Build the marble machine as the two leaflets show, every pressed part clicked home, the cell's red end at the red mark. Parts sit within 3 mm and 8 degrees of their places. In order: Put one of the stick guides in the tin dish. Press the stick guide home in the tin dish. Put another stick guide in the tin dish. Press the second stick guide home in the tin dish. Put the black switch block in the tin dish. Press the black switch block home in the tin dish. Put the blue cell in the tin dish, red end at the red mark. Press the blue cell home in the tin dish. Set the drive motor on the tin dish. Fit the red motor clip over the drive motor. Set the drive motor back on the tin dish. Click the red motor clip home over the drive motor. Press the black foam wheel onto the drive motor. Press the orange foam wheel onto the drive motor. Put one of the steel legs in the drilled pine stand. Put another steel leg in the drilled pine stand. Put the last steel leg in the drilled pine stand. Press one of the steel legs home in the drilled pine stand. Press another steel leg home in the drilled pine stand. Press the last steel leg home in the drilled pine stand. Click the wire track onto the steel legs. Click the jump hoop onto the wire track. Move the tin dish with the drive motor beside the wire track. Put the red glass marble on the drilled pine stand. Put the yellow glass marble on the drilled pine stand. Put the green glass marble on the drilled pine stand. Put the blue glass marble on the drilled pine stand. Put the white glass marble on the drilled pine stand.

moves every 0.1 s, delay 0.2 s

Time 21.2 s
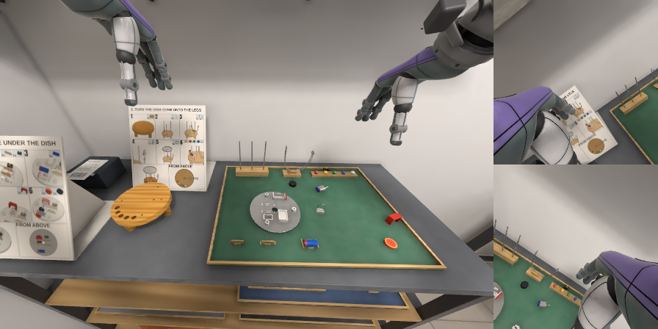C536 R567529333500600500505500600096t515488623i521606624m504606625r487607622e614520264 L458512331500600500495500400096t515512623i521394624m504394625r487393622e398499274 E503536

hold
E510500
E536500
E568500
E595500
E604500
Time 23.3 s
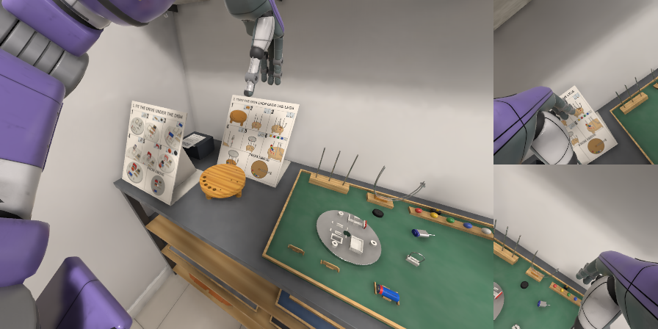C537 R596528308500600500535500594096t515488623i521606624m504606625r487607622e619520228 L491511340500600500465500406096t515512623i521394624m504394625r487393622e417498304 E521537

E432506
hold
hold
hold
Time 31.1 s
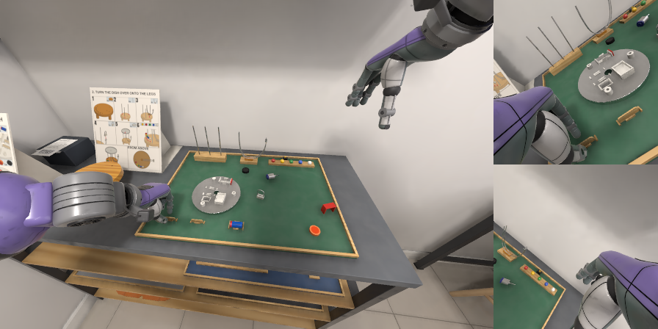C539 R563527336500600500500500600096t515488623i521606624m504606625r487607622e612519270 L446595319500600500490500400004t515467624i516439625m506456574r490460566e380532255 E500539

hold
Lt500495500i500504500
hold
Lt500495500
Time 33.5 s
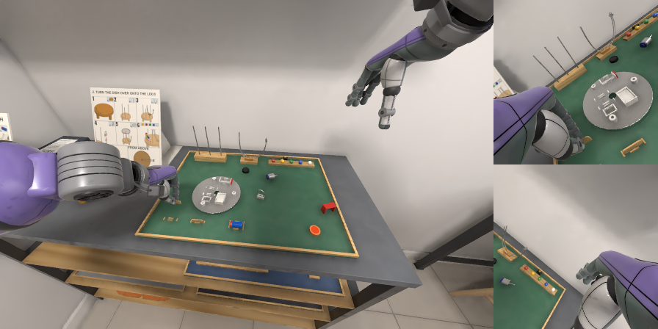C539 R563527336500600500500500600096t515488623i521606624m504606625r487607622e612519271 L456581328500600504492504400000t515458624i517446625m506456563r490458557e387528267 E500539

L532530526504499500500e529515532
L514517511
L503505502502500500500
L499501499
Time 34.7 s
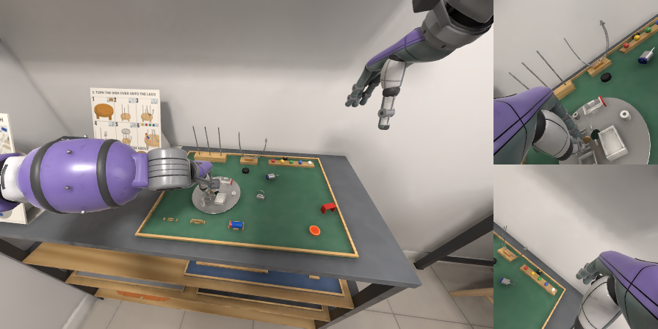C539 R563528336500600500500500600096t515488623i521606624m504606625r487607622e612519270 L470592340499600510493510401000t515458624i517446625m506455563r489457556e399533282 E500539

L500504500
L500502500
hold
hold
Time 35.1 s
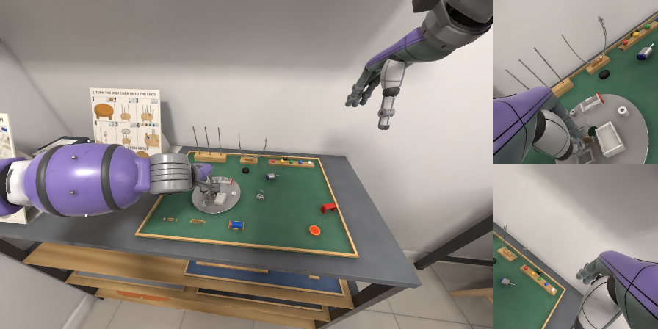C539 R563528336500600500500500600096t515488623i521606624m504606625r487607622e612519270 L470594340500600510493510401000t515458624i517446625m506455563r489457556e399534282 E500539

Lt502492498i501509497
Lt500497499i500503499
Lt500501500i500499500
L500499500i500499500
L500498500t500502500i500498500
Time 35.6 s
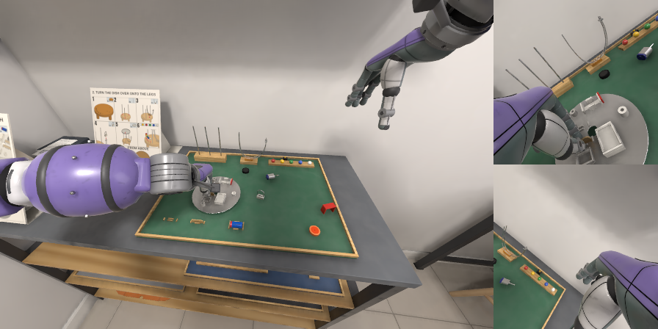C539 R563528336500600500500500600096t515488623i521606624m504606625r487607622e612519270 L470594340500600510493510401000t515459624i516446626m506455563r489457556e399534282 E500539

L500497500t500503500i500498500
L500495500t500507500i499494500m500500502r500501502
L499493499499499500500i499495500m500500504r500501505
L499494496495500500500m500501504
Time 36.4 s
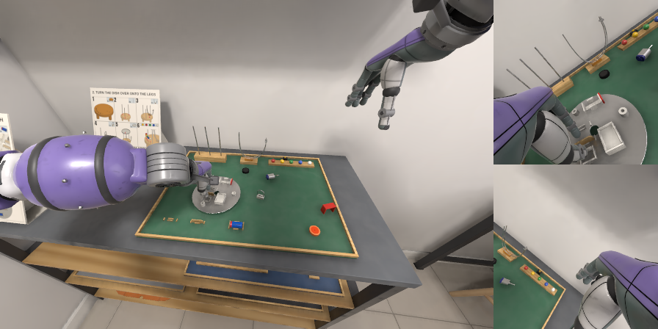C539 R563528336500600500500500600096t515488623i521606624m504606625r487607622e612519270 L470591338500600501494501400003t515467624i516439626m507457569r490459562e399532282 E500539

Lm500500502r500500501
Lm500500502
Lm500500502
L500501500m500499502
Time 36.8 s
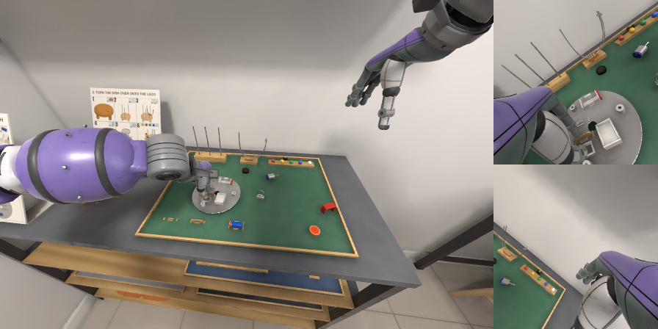C539 R563528336500600500500500600096t515488623i521606624m504606625r487607622e612519270 L470590337500600496494496400004t515468624i516439626m507457573r490459566e400531282 E500539

L500503500
L499505500
L499507500
L500508500
L500510499499500500500e501501501
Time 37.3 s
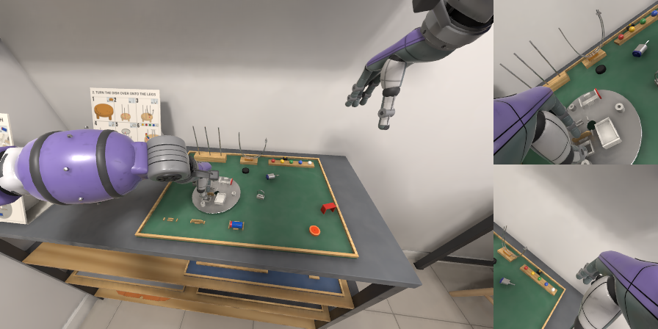C539 R563528336500600500500500600096t515488623i521606624m504606625r487607622e612519270 L470592337500600497494497400004t515468624i516439625m507457574r490459566e400532282 E500539

L500511498
L500511498
Li499497501
hold
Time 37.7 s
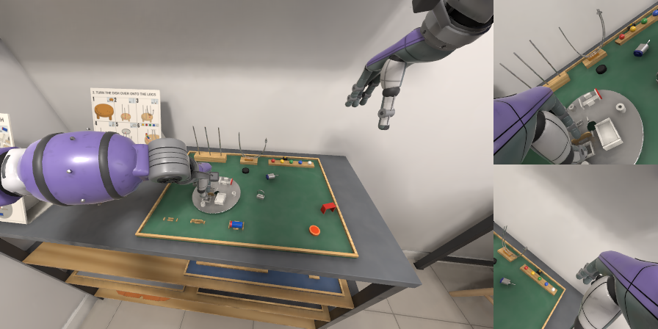C539 R563528336500600500500500600096t515488623i521606624m504606625r487607622e612519271 L470592338500600498494498400004t515468624i516441625m507457574r490459566e400532283 E500539

Li499496501
L500508496i499495501
L499496495
L497483490499501500500i499495502
L490473472501502500500i500499501
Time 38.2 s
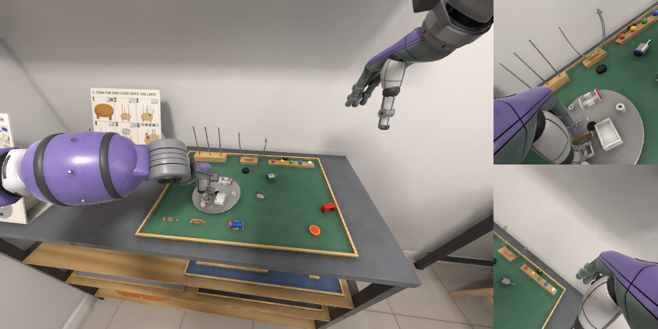C539 R563528336500600500500500600096t515488623i521606624m504606625r487607622e612519271 L470592337500600497494497400005t515468624i515439625m507457574r490459566e399531282 E500539

L484475452502502500500i500502500e472488470
L484499455502502500500e475499471
L490524471501502500500e485512481
L495523486500501500500e494511491
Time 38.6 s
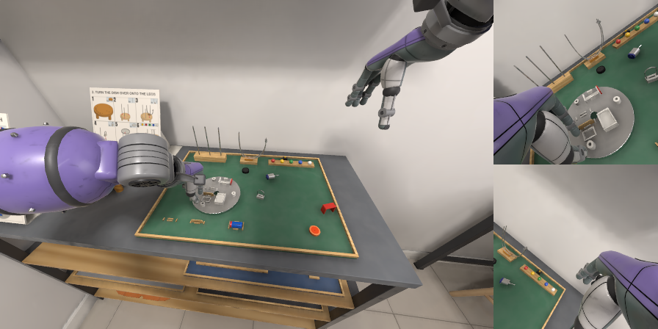C539 R563528337500600500500500600096t515488623i521606624m504606625r487607622e612519271 L464585321500600500491500400005t515468624i515438626m507457574r490459566e390529273 E500539

L499508496
hold
hold
L501503500
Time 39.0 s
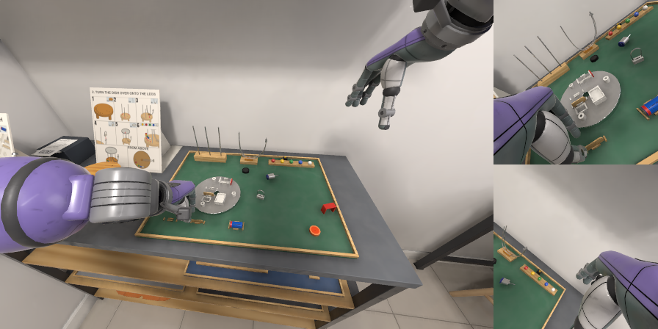C539 R563528336500600500500500600096t515488623i521606624m504606625r487607622e612519270 L463590317500600500490500400005t515468624i515438626m507457574r490459566e389531270 E500539

L503506500
L505510500
L506513500
L506511500
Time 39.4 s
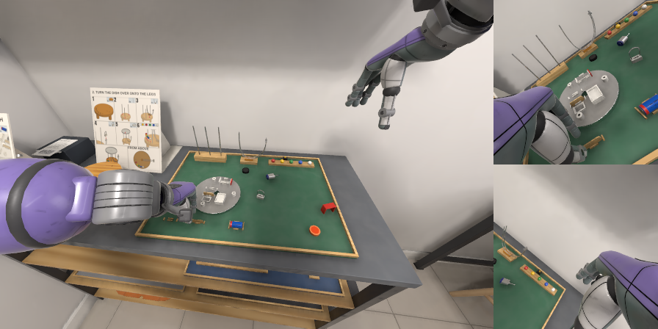C539 R563528336500600500500500600096t515488623i521606624m504606625r487607622e612519270 L464593317500600500490500400005t515468624i515438626m507457574r490459566e390533271 E500539

L504507500
L502504500
hold
hold
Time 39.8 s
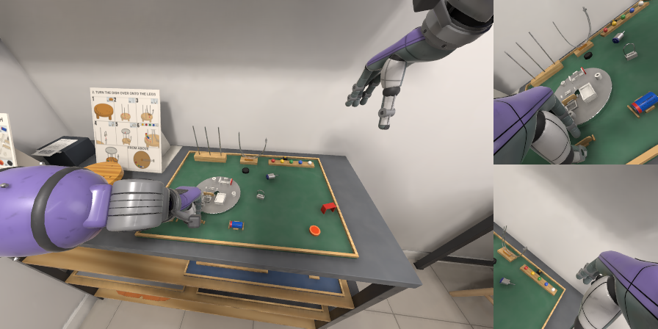C539 R563528336500600500500500600096t515488623i521606624m504606625r487607622e612519270 L466596317500600500490500400005t515468624i515438626m507457574r490459566e391535273 E500539

Lt500498500i500505499
Lt500496500i501507500
Lt500496500
Lt500496500i501505500
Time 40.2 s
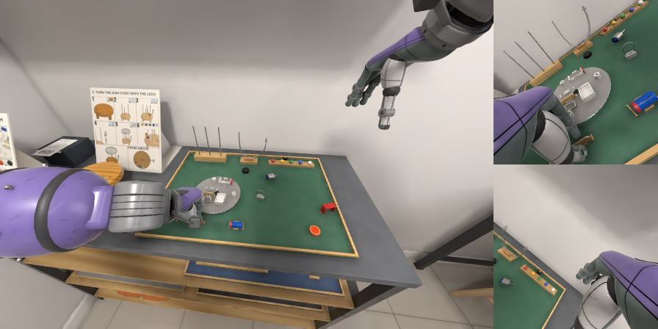C539 R563528336500600500500500600096t515488623i521606624m504606625r487607622e612519270 L466596317500600500490500400002t515466624i516442626m507457574r490459566e391535273 E500539

Lt500496500i501506499
Lt500496500
L500499500t500496500
L500493500t500497499i500503499
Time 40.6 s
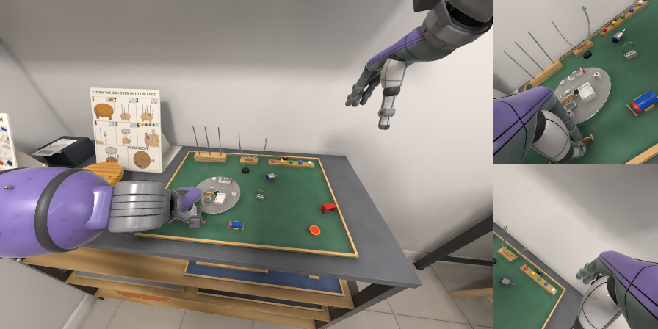C539 R563528336500600500500500600096t515488623i521606624m504606625r487607622e612519270 L466596317500600500490500400000t515462625i517447626m507457574r490459566e391535273 E500539

L500488500t501493497i501508497m500500498r500500498
L500491500t501490496i502512495m500500497r500500497
Lm500500497
Lt502489496m500500497r500500497
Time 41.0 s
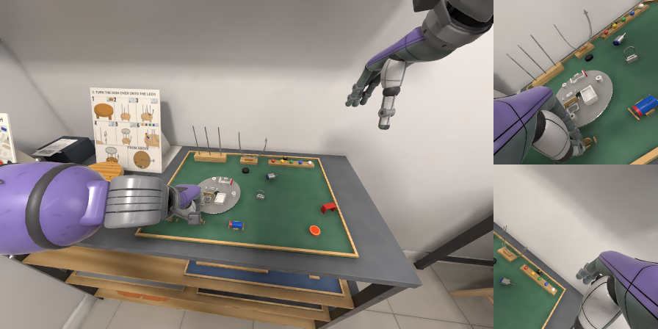C539 R563528336500600500500500600096t515488623i521606624m504606625r487607622e612519270 L466593317500600500490500400000t515461624i517449625m507456573r490459564e391533273 E500539

Li502510496m500500497r500500497
L500497501m500500497
L501483509m500500497r500500497
L503469520501499500500e506482508
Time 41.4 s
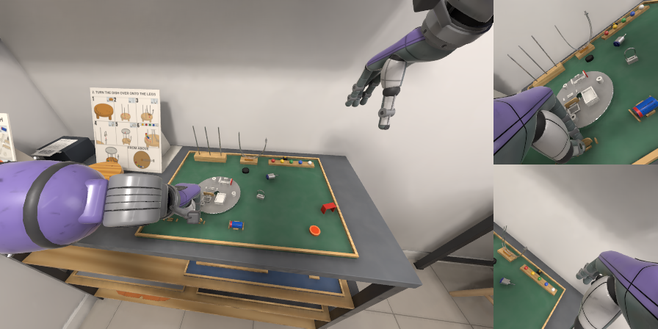C539 R563528336500600500500500600096t515488623i521606624m504606625r487607622e612519270 L466592317500600500490500400000t515460624i517449625m507456569r490459560e391533273 E500539

L508470540502497500500t501490497m500500497r500499497e515483518
L511482556503496500500e525491526
L512508559503496500500m500500497e527504527
L509529549503497500500m500499498r499499499e526515523
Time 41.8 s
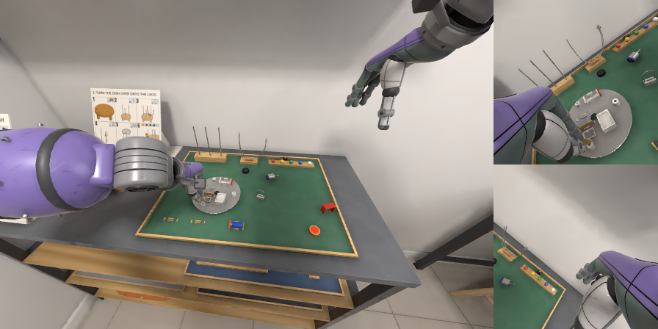C539 R563528337500600500500500600096t515488623i521606624m504606625r487607622e612519270 L469582334500600503494503400000t515461624i517449625m507456565r490458557e397528280 E500539

L504524528503498500500
L501509508502499500500
hold
hold
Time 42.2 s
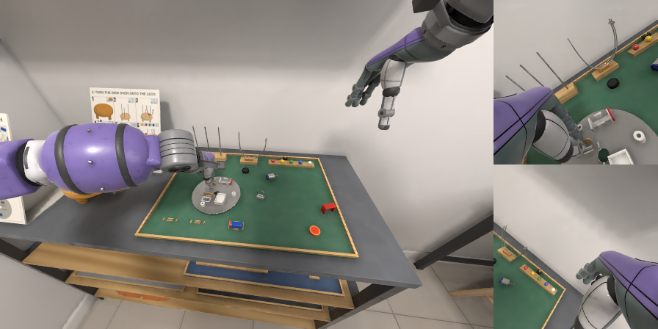C539 R563528336500600500500500600096t515488623i521606624m504606625r487607622e612519270 L472589347500600505498505400000t515461624i517449625m507455563r489457556e404531286 E500539

hold
hold
L500502499501499501500
L500504499502497501500
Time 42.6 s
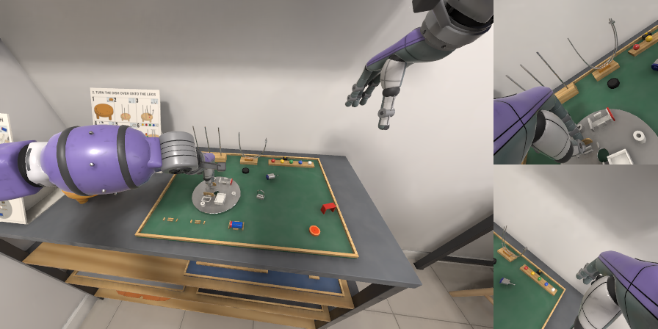C539 R563528336500600500500500600096t515488623i521606624m504606625r487607622e612519270 L472590347500600506498506400000t515461624i517449625m507455563r489457556e404531286 E500539

L500506499502498500500
L500507500
L499507500
L500506500
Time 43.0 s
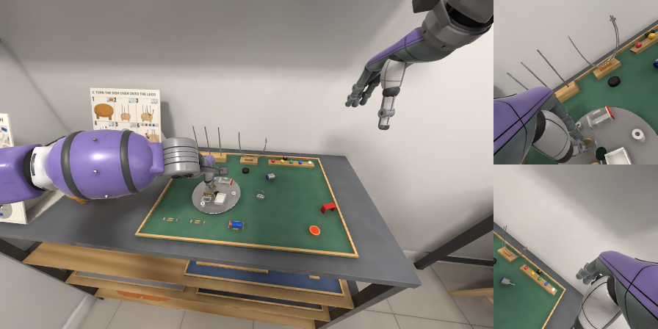C539 R563528336500600500500500600096t515488623i521606624m504606625r487607622e612519270 L471592347499600508500508400000t515461624i517449625m507455563r489457556e404533286 E500539

L500504500
L500502500
L500501500
Lt502490496m500499499r500499499
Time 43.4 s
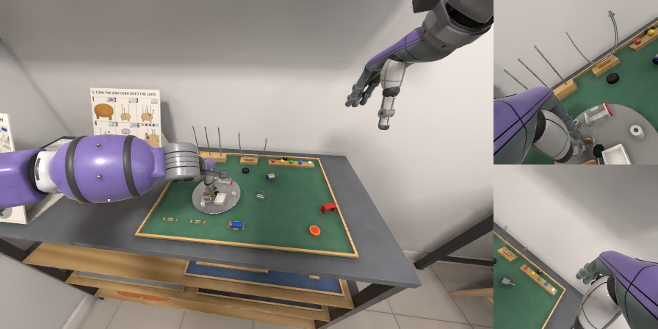C539 R563528336500600500500500600096t515488623i521606624m504606625r487607622e612519270 L471594347499600508500508400000t515461624i517449625m507455563r489457556e404534286 E500539

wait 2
Lt501495498i500505498
Lt500500501i500499500m500501501r500501501
Lt500501500
Lt500501500i500498500
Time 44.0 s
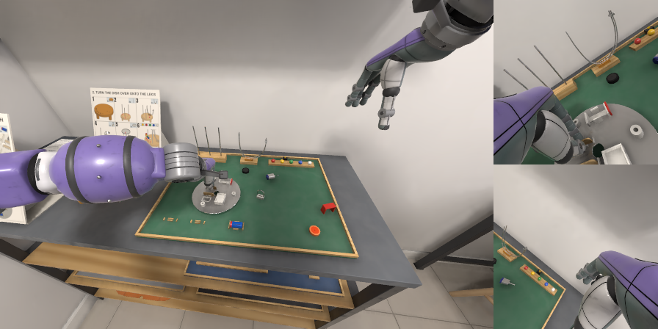C539 R563528336500600500500500600096t515488623i521606624m504606625r487607622e612519270 L471594347499600508500508400000t515461624i517448625m507455563r489457555e404534286 E500539

Lt500502500i500498500
Lt500503500i500497500
Lt500505500i499493500m500501503r500501503
Lm500503504r501502506
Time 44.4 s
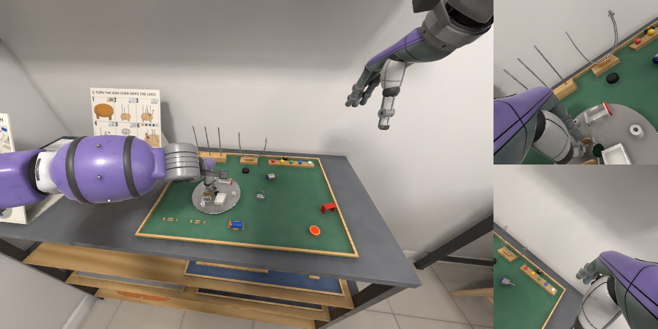C539 R563528336500600500500500600096t515488623i521606624m504606625r487607622e612519270 L471594347499600508500508400000t515464624i517446625m507455564r489458556e404534286 E500539

Lm500501507r501502506
Lm500500504r500501506
Li499499500m500500504r500500504
L500499500m500500502
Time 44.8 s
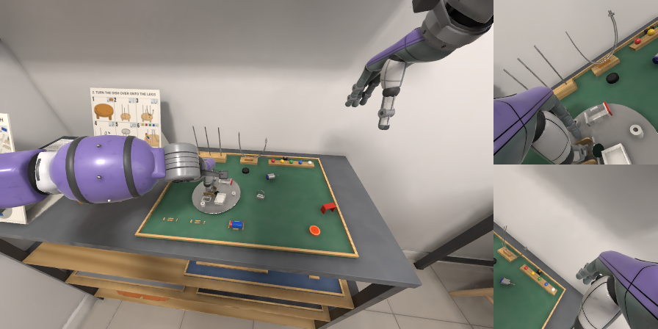C539 R563528336500600500500500600096t515488623i521606624m504606625r487607622e612519270 L471594347499600508500508400004t515467624i516439625m507457570r490460563e404534286 E500539

L500498500m499500502
L500497500m499500502r500500501
L500496500m500500502
L500494500m500499502
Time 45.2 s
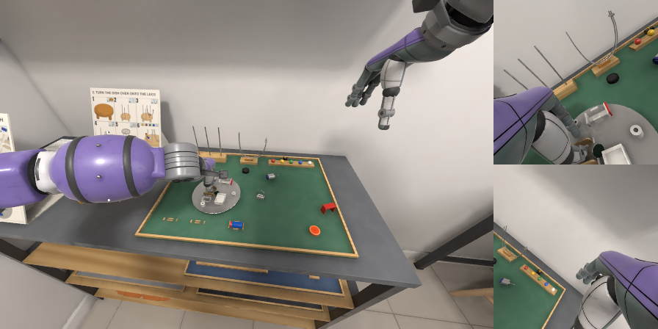C539 R563528336500600500500500600096t515488623i521606624m504606625r487607622e612519270 L471593347499600508500508400004t515468624i515439625m506457572r490460566e404534286 E500539

L500494498496500500500
L499496495488500500500
L499497494485500499500
L500498495489500499500
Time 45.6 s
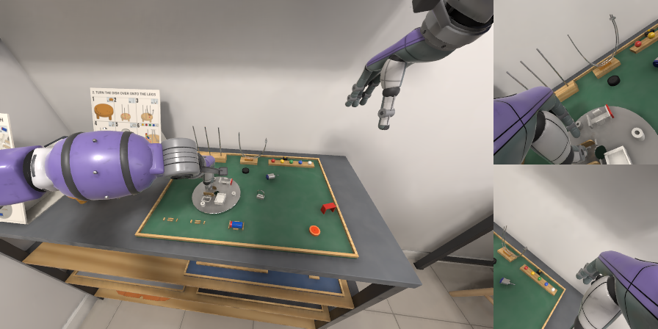C539 R563528336500600500500500600096t515488623i521606624m504606625r487607622e612519270 L471591346499600500500500400005t515468624i515439625m506457574r490460566e404532286 E500539

L500499496493500500500e502494502
hold
L500499500
hold
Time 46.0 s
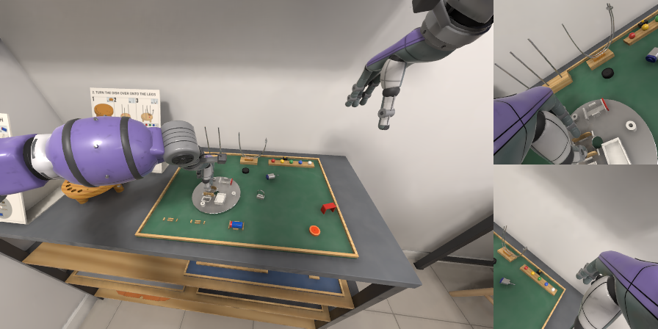C539 R563528336500600500500500600096t515488623i521606624m504606625r487607622e612519270 L471590343500599488500488401005t515468624i515439625m506457574r490460566e405530287 E500539

hold
L500502500
L501505500
L501507500
L500508500
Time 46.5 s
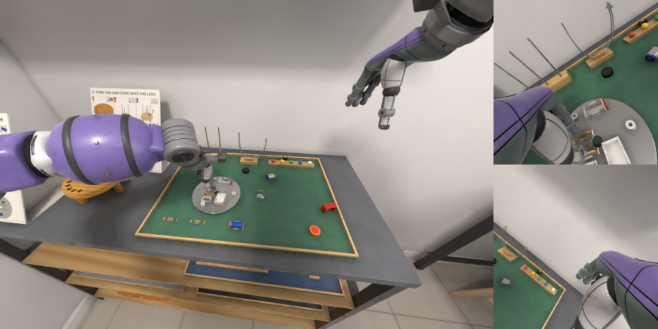C539 R563528336500600500500500600096t515488623i521606624m504606625r487607622e612519270 L471591343500599488500488401005t515468624i515439625m506457574r490460566e406530287 E500539

L500510499
L500511498
Li500498501
L499510497
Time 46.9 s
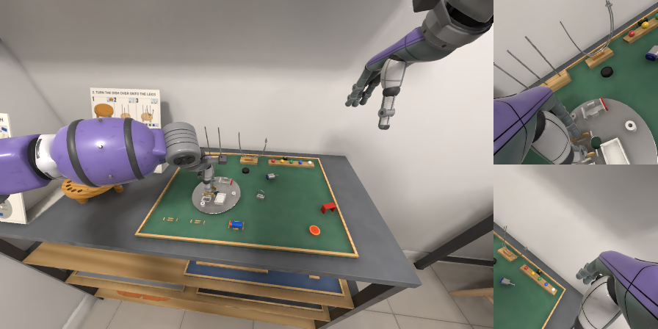C539 R563528336500600500500500600096t515488623i521606624m504606625r487607622e612519271 L471592344500599489500489401004t515468624i516440624m506457574r490460566e406531288 E500539

hold
Li499497502
L500508497t500500501
L499499497i499496502
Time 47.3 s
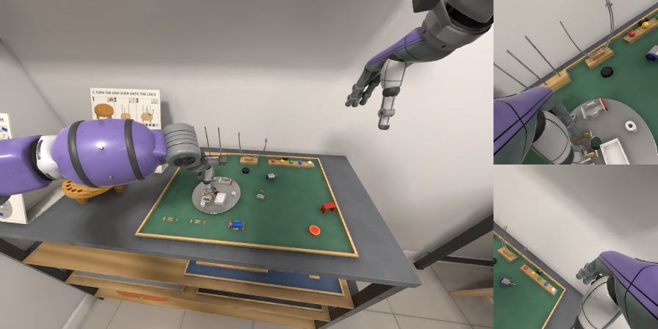C539 R563528336500600500500500600096t515488623i521606624m504606625r487607622e612519271 L471592345500599490500490401004t515468624i516441625m506457574r490460566e406531288 E500539

L499488497
L500472499i499497501
L500461500i500500499e499479499
L500473499i500502499
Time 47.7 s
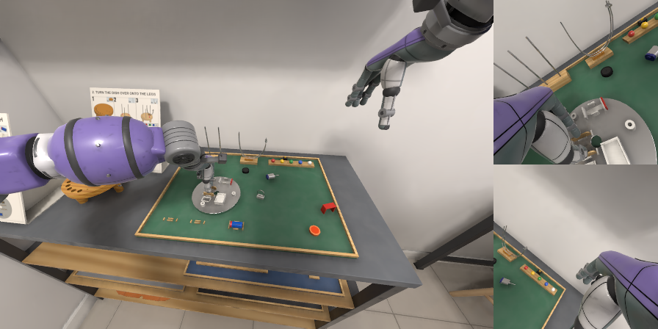C539 R563528336500600500500500600096t515488623i521606624m504606625r487607622e612519270 L471588343500599488500488401006t515468625i515437627m506456574r490460566e405528287 E500539

hold
hold
hold
hold
